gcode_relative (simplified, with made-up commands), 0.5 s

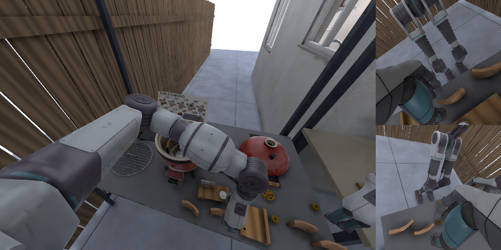R 442 -439 232, 15 -17 -97, -62 75 -22, 32, tips 21 32 153, 34 84 155, 9 84 154. L 388 -94 113, 32 1 -95, 95 0 32, 31, tips 21 -32 153, 34 -84 154, 9 -84 154. Base. Head 16 41. Camera 184 24 734, 72 21 -66, 28 -96 0

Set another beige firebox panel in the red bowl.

T1 G91 G1 X2.8 Y15.5 Z-50.0 A-2.2 B-1.6 C20.8 S31.3
T2 G91 G1 X0.0 Y0.0 Z0.0 A0.0 B0.0 C0.0 S31.8
